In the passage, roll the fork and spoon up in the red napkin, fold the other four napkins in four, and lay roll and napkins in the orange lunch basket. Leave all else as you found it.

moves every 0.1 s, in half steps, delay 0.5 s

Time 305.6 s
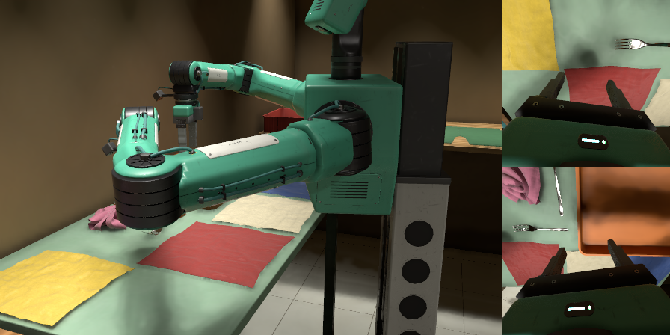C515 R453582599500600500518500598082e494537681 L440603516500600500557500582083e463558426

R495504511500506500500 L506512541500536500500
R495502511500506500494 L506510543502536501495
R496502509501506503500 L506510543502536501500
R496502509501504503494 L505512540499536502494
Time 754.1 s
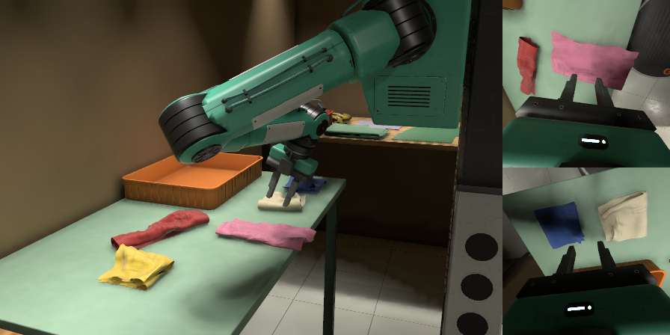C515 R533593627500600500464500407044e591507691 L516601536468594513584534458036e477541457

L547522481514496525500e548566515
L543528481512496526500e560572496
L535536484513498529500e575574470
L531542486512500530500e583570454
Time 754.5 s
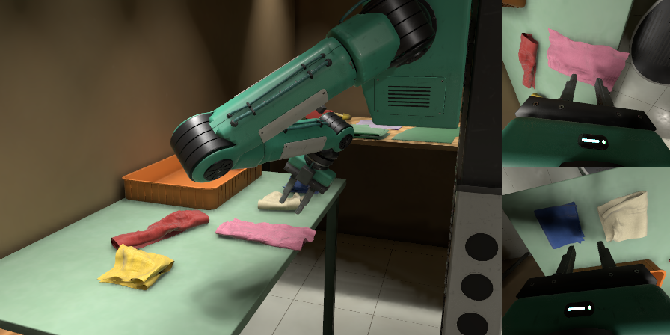C515 R533593627500600500464500407044e591507691 L525604533455588518580548464036e482551461

L526546488511500532500e580558455
L521548490512500530500e570544461
L510542494508500520500e546526469
L499532497505500509500e528512476
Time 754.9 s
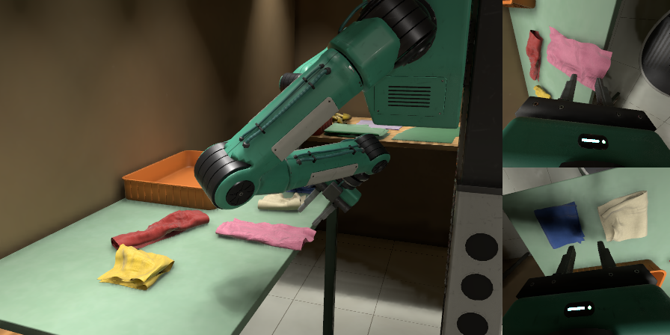C515 R533593627500600500464500407044e591507691 L535609529439576524571565473036e492565464

L487522503e515502474
L481516506e514500471
L479512507e510498476
L481508506e504496482
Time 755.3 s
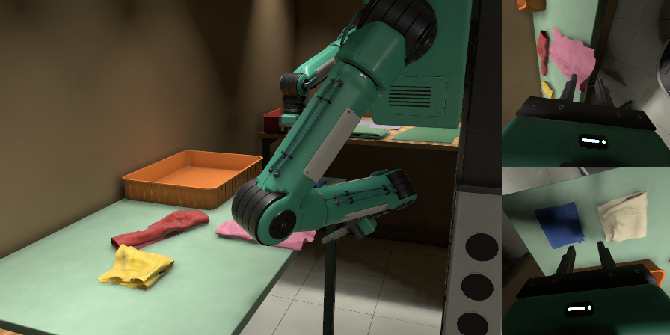C515 R533593627500600500464500407044e591507691 L540618527426560529556580478036e509579455

L487502503e501496489
hold
hold
hold
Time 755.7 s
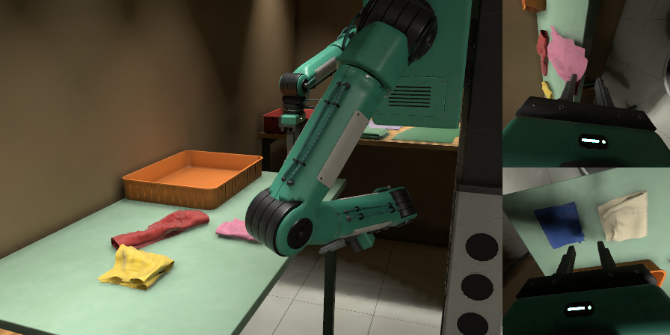C515 R533593627500600500464500407044e591507691 L538625527422554530551584481036e514580449

L498502499e504500496
L495504502e508500488
L493506501e511500487
L493506501499502502500e509500487
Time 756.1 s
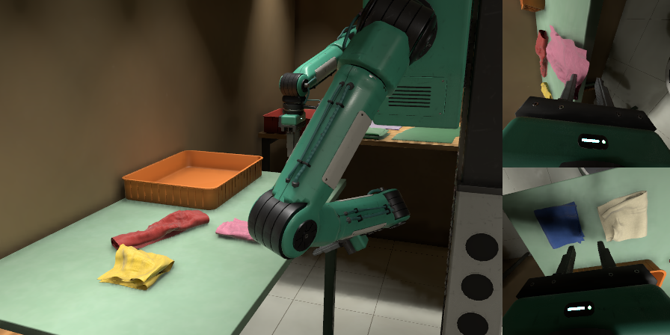C515 R533593627500600500464500407044e591507691 L536626528422554530551584481036e515580447

L493504501e509502487
L492502503e512502486
L495500502e512500486
L496498500500500500496e511500487
L498496499
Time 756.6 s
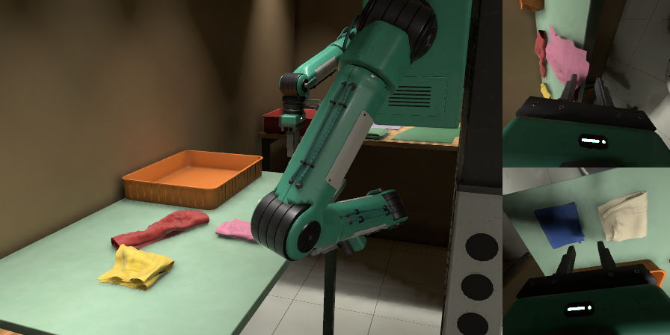C515 R533593627500600500464500407044e591507691 L535627528422554530551584481036e516580445

L498492499500500500496
L498492499
L498492499500500500496
L498492499
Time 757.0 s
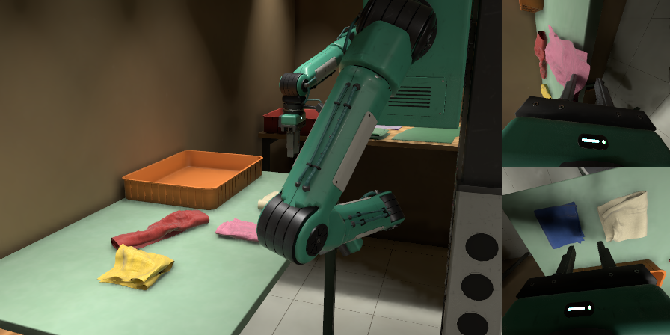C515 R533593627500600500464500407044e591507691 L533628529422554531550584480036e519580442

L497494501500500500496
L497494501
L498492499500500500496
L498492499
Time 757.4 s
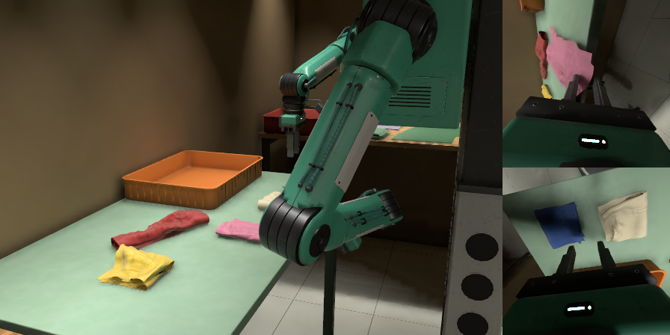C515 R533593627500600500464500407044e591507691 L532627529422554531550584480028e519580441

L498494499500500500496
L498496499
L498496499502500501497
hold
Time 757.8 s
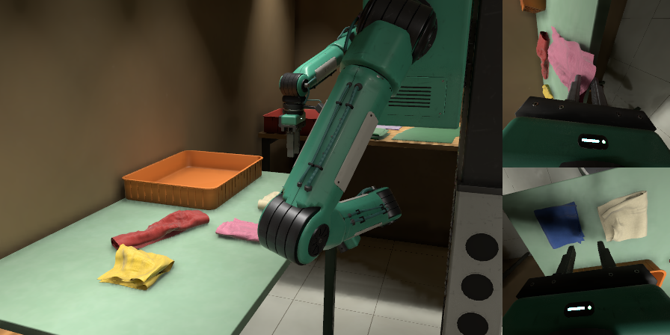C515 R533593627500600500464500407044e591507691 L531626530422554531550584480020e519580441

L501498498500500500497
hold
L501500498500500500497
hold
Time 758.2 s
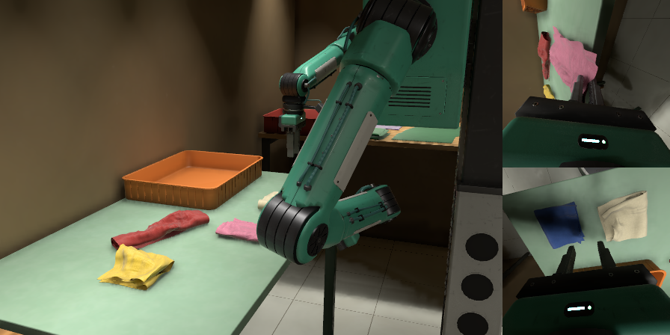C515 R533593627500600500464500407044e591507691 L531625530422555531551584479012e518580441

hold
L501498498500500500505
hold
hold
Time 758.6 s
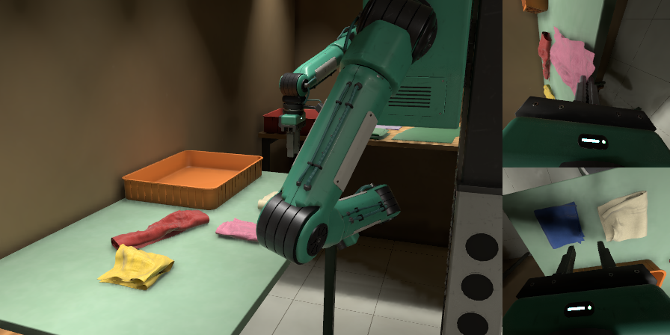C515 R533593627500600500464500407044e591507691 L530624530422554531550584480002e518579441

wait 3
L497482501496498489500
L492464503491498478500
L487456505490500471500
L485456504488500470500e467478499
L482458505488500470500e466480506
L479462507490500471500e467480508
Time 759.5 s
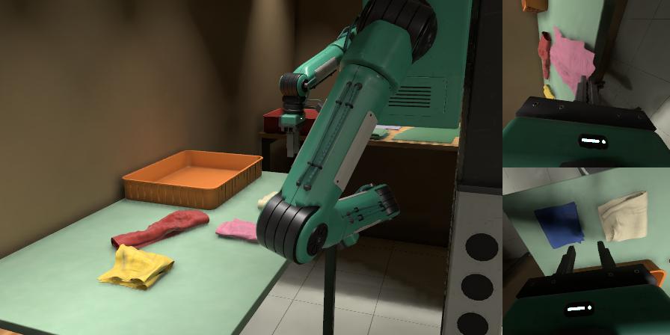C515 R533593627500600500464500407044e591507691 L530624530422555530551583479002e518579440

L478464509490500471500
L475468510490500471500
L475474510488500470500
L475480510488500470500
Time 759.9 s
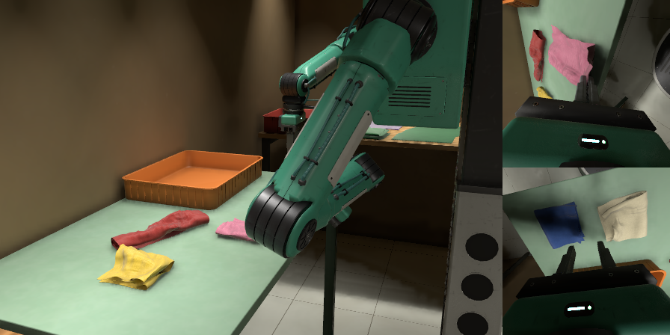C515 R533593627500600500464500407044e591507691 L527615531436573525568568473002e513576440

L476484508490498471500
L476486508490498471500
L475486510488500470500
L473488509488500470500
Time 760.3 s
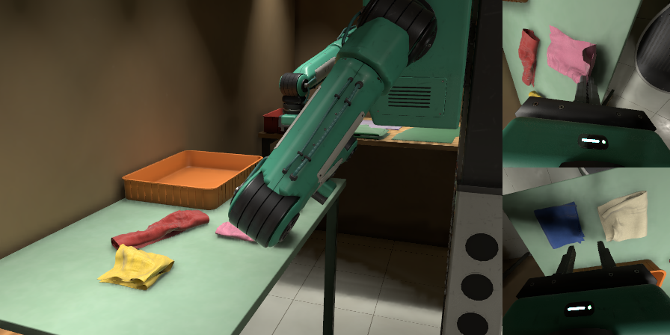C515 R533593627500600500464500407044e591507691 L522608533454587518581550469002e506572441

L473490509490500471500
L473492509490500471500
L472494511489500472500
L470500512490500471500e477484524
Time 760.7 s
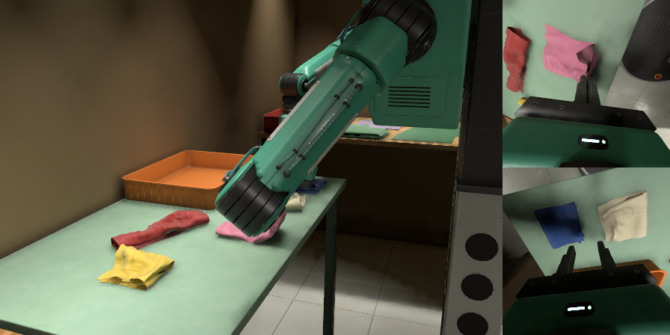C515 R533593627500600500464500407044e591507691 L516604536474596510590528466002e501568444

L467504513488500470500e469474523
L465508512488500470500e467470526
L465512512490500471500e474480530
L465516512490500471500e482490531
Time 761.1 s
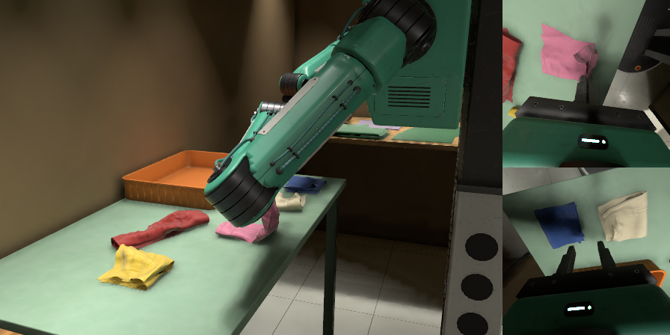C515 R533593627500600500464500407044e591507691 L511603538493600503593507464002e496565447

L467518513489500472500e481488535
L469522514491500473500e477480538
L467532513491500473500e483490543
L465540512491500473500
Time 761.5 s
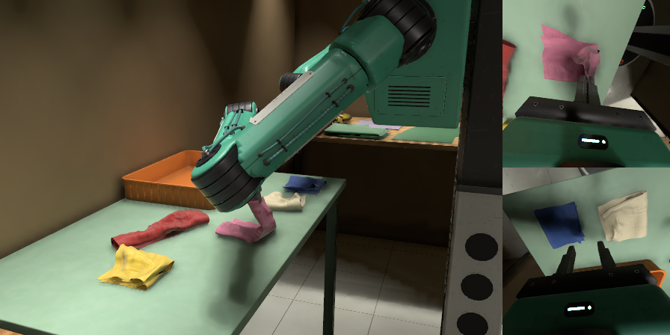C515 R533593627500600500464500407044e591507691 L503604541516599494592483465002e490561453

L473540509492500476500
L481532506493500483500e493498541
L490518502495500491500e491492527
L496504500
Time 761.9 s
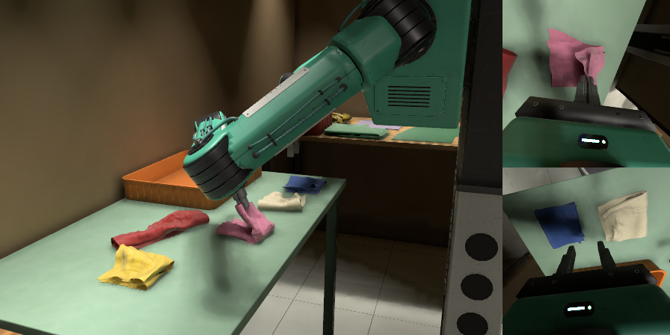C515 R533593627500600500464500407044e591507691 L496608544537592486586461467002e486558460

hold
hold
L498504499
L495510502499502497500
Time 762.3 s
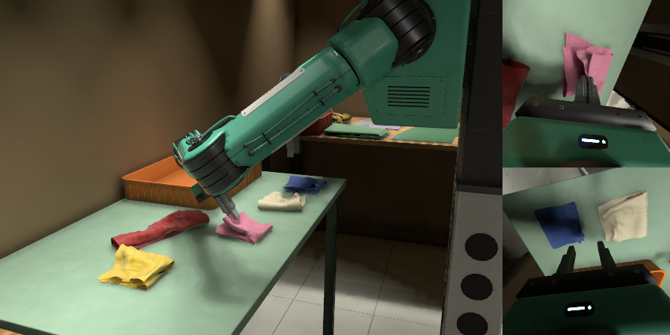C515 R533593627500600500464500407044e591507691 L489617547553582479577443471002e485558469

L495514502
L492514503499500497500
L495512502499500497500
L496510500499500497500
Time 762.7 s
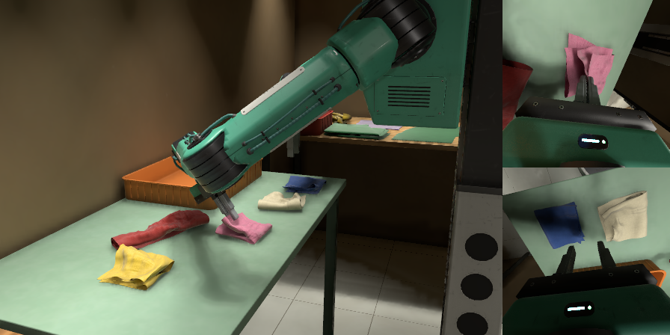C515 R533593627500600500464500407044e591507691 L489617547553582480577443471002e485557470

hold
hold
hold
L501498498
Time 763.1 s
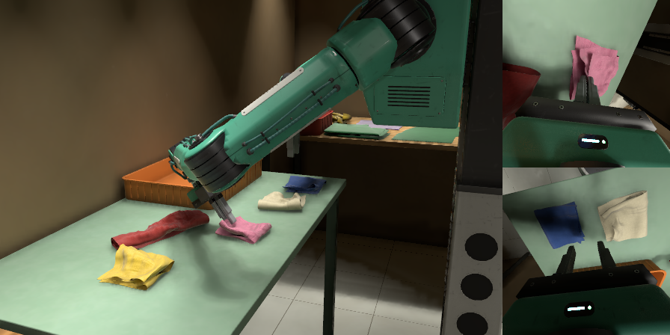C515 R533593627500600500464500407044e591507691 L487621548555581478575441471002e485558473

L501498498500500500510
L503498499500500500506
L505496498500500500503
L509494495
L507494495500500500505
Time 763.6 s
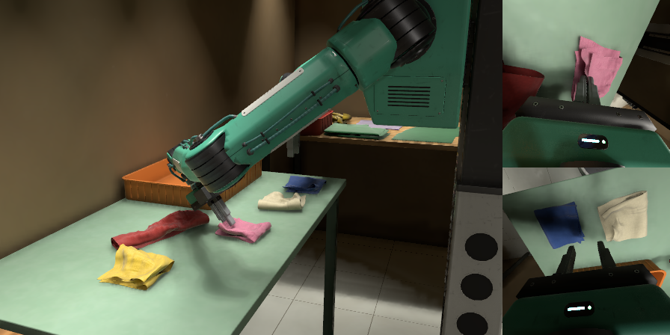C515 R533593627500600500464500407044e591507691 L487622548556580478575440471002e485558474

L506494496
L504494497
L498494499
L490492502
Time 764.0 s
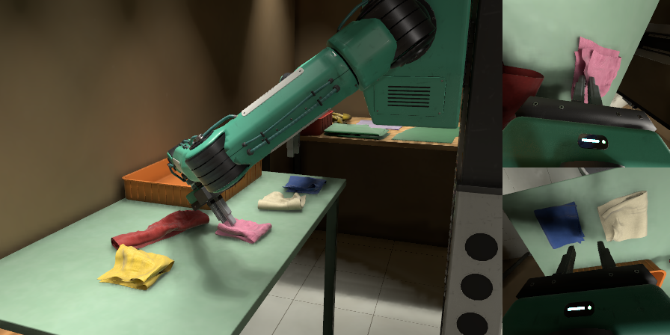C515 R533593627500600500464500407044e591507691 L487622548556580478575440471014e485559474

L479490507
L471488510
L474484507503500504500
L480476504505500509500
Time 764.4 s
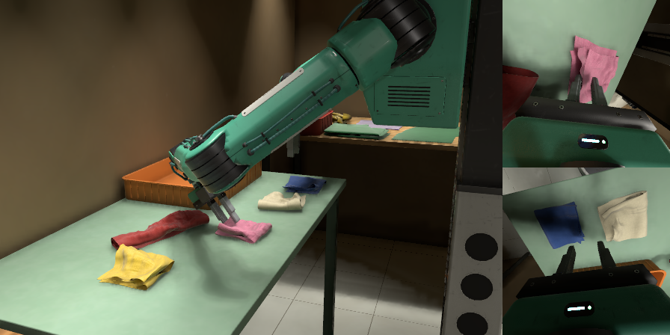C515 R533593627500600500464500407044e591507691 L488621548556580478575440471019e485559473

L482464500508500520500
L481454497511500528500
L484454497511500528500
L487462498508500524500
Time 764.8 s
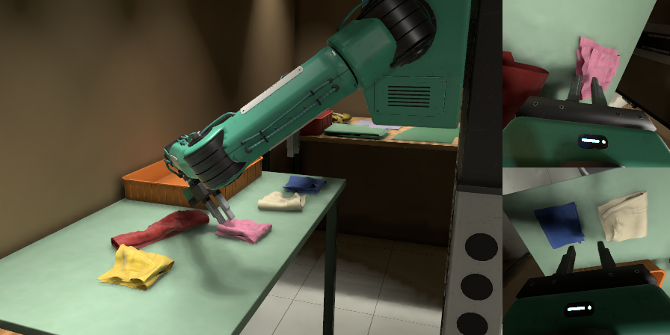C515 R533593627500600500464500407044e591507691 L484619549556580478574440471019e484557476

L494476499505500513500
hold
hold
hold
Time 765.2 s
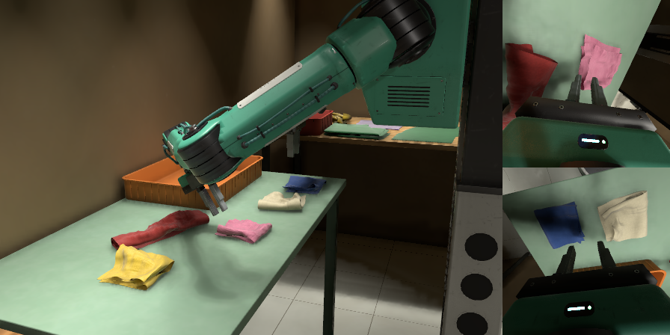C515 R533593627500600500464500407044e591507691 L479612550545588483582452468019e482553472

B504498500
B514491500
B527483499
B537477499
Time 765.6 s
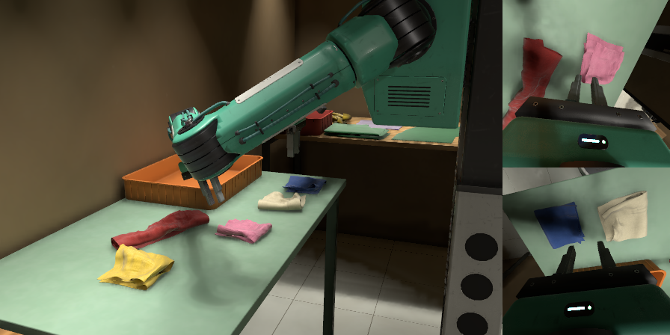C515 R533593627500600500464500407044e591507691 L477607550535593486586462466019e480551468

B539476499
B533479500
B521487500
hold
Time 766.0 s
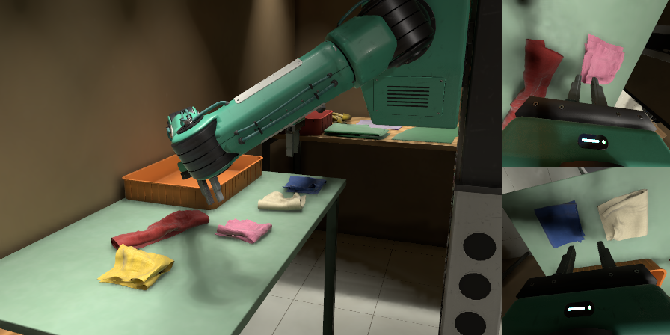C515 R532592628500600501464501407044e590507693 L476606551535593486586463466019e479551470

hold
hold
hold
hold
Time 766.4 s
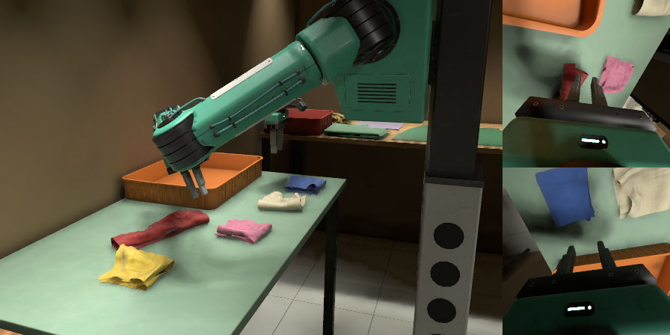C515 R520594645501600500463500407044e579507708 L464608569536592486586462466019e468551485

hold
L501498498
hold
hold
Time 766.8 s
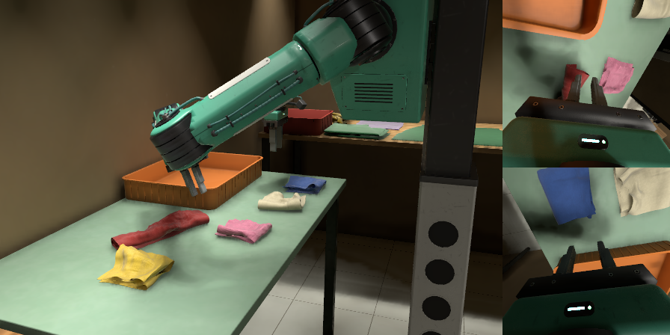C515 R520592644500600501464500407044e578507710 L464606568535593486586463466019e467551486

hold
L489498486504506504509
L478496471508512511520
L471494459513518515500
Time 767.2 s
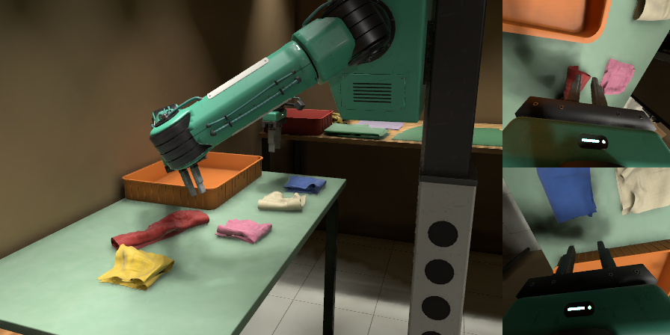C515 R519593646500600500463500407044e578507710 L463607569535592486586462466019e466551487

L468492455514520516511
L465492454513522515500
L464496455512522517512
L466500456512522517500
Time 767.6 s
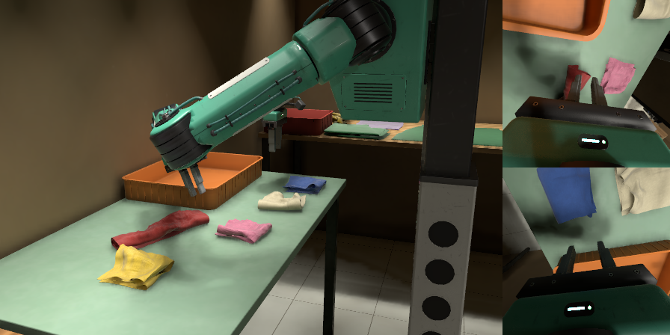C515 R519593645500600500463500407044e578507710 L463607569535593486586463465019e466550486

L468504455510524516513
L468510455508524515500
L469516458508524515508
L472518462506522514500
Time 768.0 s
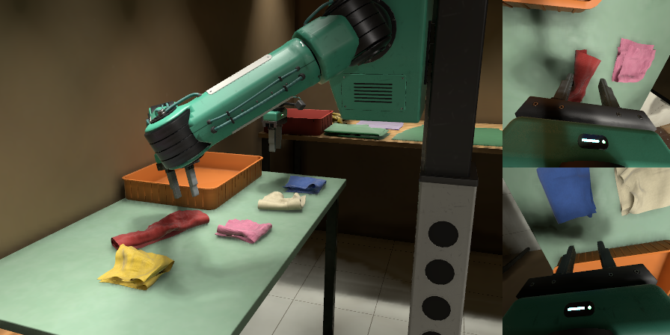C515 R519593645500600500463500407044e578507710 L456606559522597492583477449050e466547474

L479514470505518513500
L490508484503510508500
hold
L501498498
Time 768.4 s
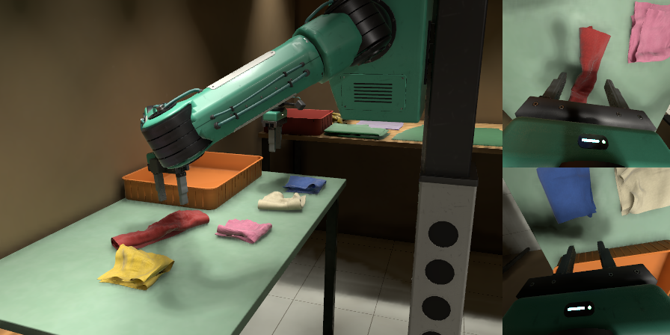C515 R519593645500600500463500407044e578507710 L449606551510599496576490436075e468544463

hold
hold
hold
L504514496500496500500
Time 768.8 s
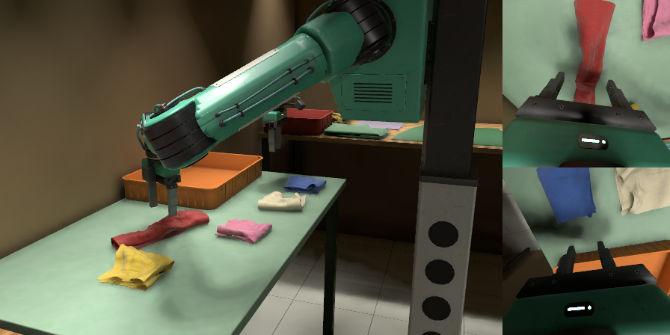C515 R519593645500600500463500407044e578507710 L443610544500600500566500425083e470543456

L505528494500492500496
L506536492500492500500
L505534494
L504530497
L503526499
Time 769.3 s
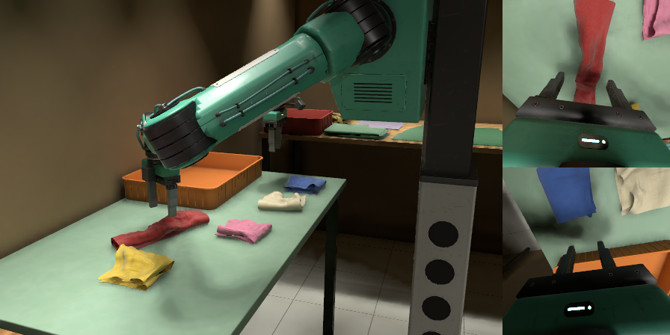C515 R519593645500600500463500407044e578507710 L443610544500600500566500425083e470543456

L503526499
L503522499
L503518499
L501514498
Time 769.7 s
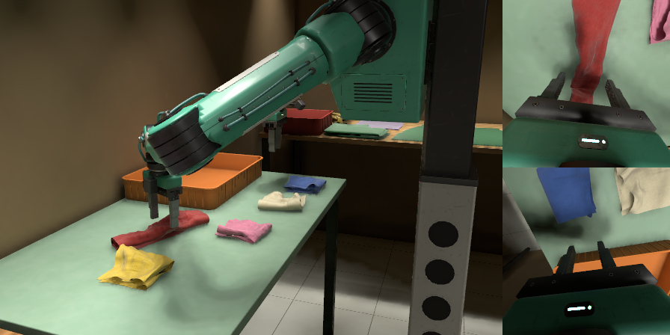C515 R519593645500600500463500407044e578507710 L444617543500600500569500428079e472545456

hold
hold
hold
L503498499500498500497
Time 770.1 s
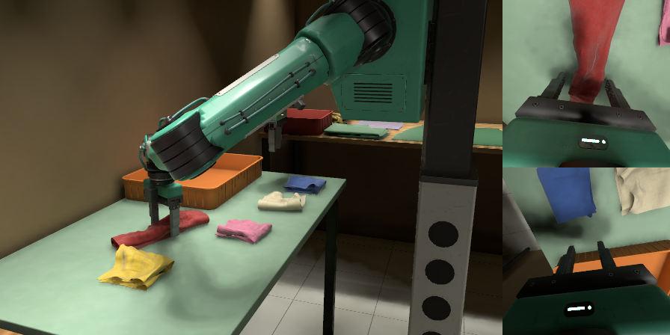C515 R519593645500600500463500407044e578507710 L444623543500600500569500428079e473548457

hold
hold
hold
hold
L500498500500500500497
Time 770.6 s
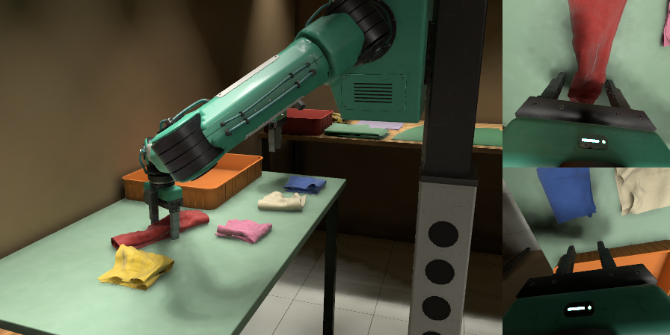C515 R519593645500600500463500407044e578507710 L444625543500600500569500428079e473549457

hold
L501498498502500501497
hold
hold
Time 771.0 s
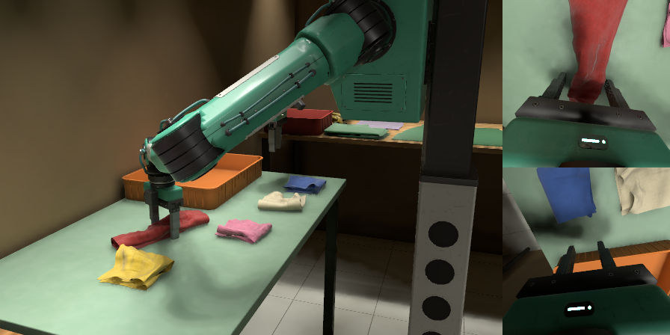C515 R519593645500600500463500407044e578507710 L444625543500600500570500428076e473549457

hold
L503500499500500500497
hold
L503498499500500500497
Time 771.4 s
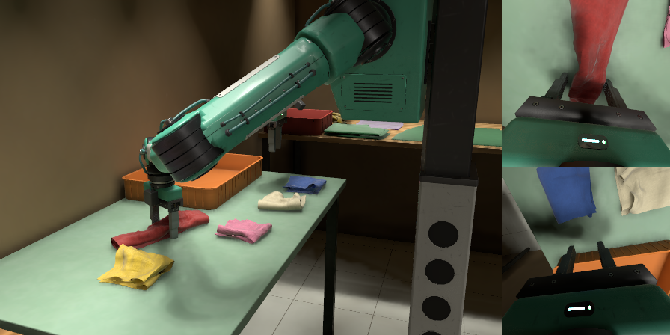C515 R519593645500600500463500407044e578507710 L444625543500600500570500428071e473549457

hold
L500498500500500500497
hold
L501498498500500500497
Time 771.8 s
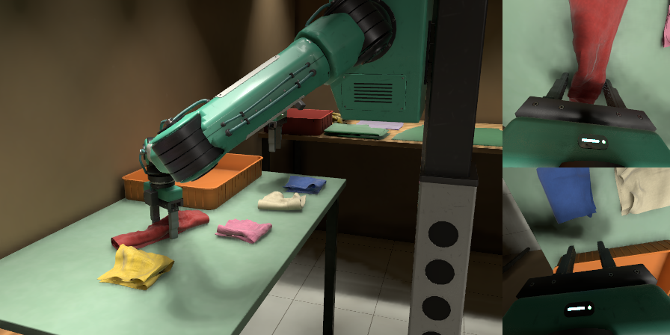C515 R519593645500600500463500407044e578507710 L444625543500600500570500428068e474549457

hold
L503498499500500500497
hold
L503498499500500500497
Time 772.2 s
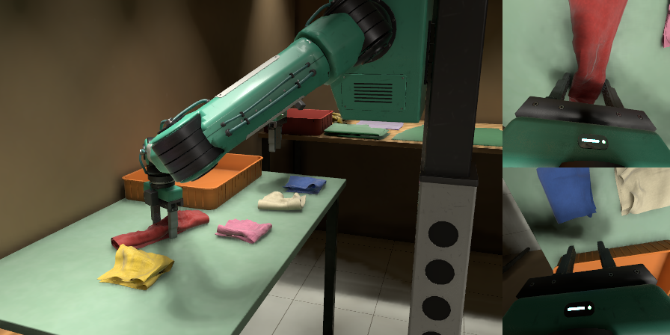C515 R519593645500600500463500407044e578507710 L444625543500600500570500428062e474549457

hold
L501498498500500500497
hold
L500498500500500500497
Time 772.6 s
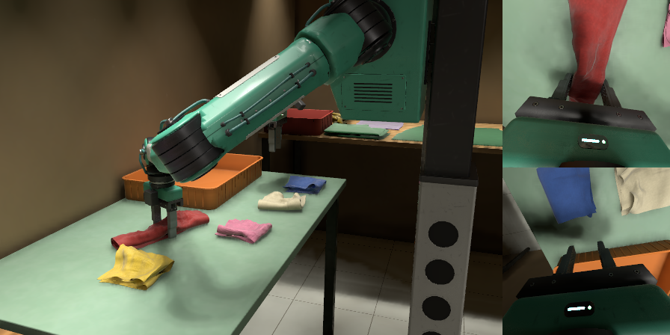C515 R519593645500600500463500407044e578507710 L444625543500600500570500428056e473549457

hold
L503500499500500500497
hold
hold
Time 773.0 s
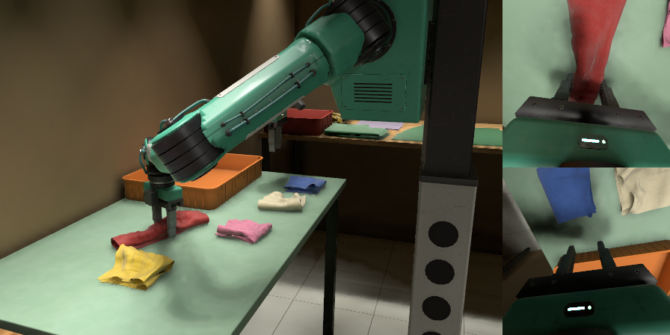C515 R519593645500600500463500407044e578507710 L444625543500600500570500428050e473549457

L501498498
hold
hold
hold
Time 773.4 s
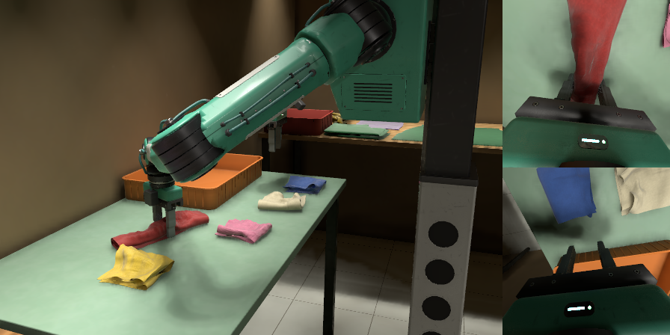C515 R519593645500600500463500407044e578507710 L444625543500600500570500428044e473549457

hold
hold
hold
hold
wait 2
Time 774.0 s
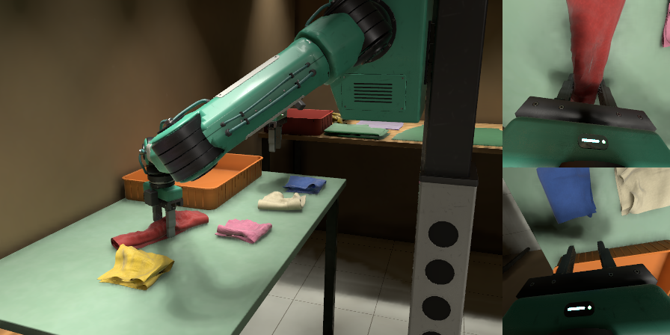C515 R519593645500600500463500407044e578507710 L444625543500600500570500428044e473549457

hold
hold
hold
hold
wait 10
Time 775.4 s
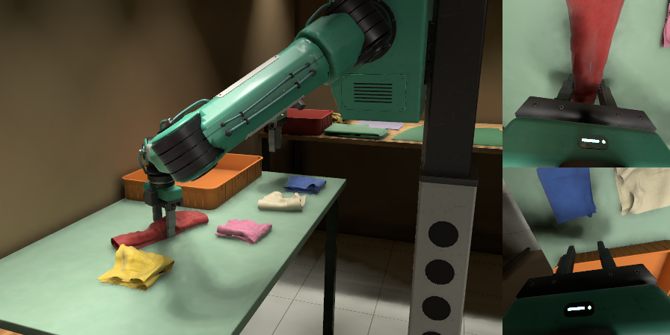C515 R519593645500600500463500407044e578507710 L444625543500600500570500428044e473549457

hold
hold
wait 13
L503498499500500500497
hold
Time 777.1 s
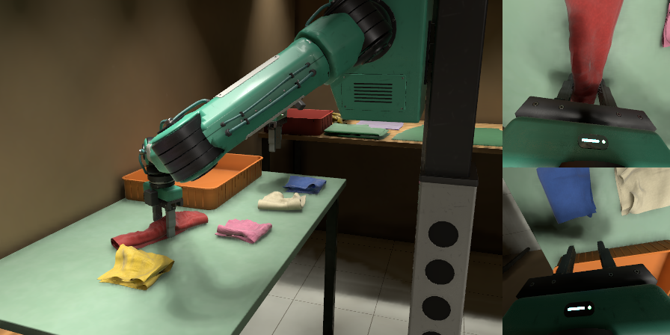C515 R519593645500600500463500407044e578507710 L444625543500600500570500428044e473549457

L500498500500500500497
hold
L503498499500500500497
hold
L501500498500500500497
hold
